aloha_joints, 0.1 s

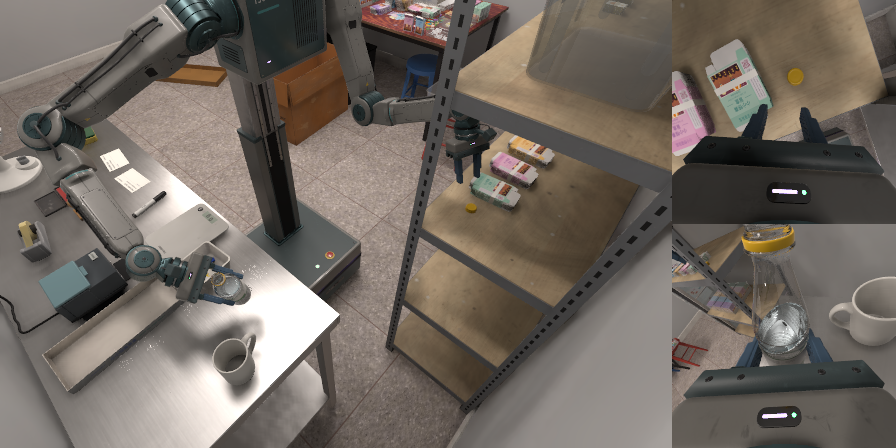R joints -31 69 88 151 -36 -82, 454 -538 978, 66 56 -50, 46 -83 -32, 56. L joints 29 -8 88 -2 -96 154, 692 150 1022, 35 -11 -93, -46 -89 -7, 46. Torso joints 916. Camera 957 -681 1740, -46 46 -76, 73 68 -3
[0.511, -0.146, 1.530, -0.035, -1.676, 2.690, 0.42, -0.542, 1.205, 1.539, 2.643, -0.629, -1.432, 0.51, 0.916]

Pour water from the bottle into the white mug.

[0.292, -0.061, 1.828, 0.072, -1.553, 2.676, 0.42, -0.545, 1.208, 1.542, 2.647, -0.624, -1.432, 0.47, 0.916]
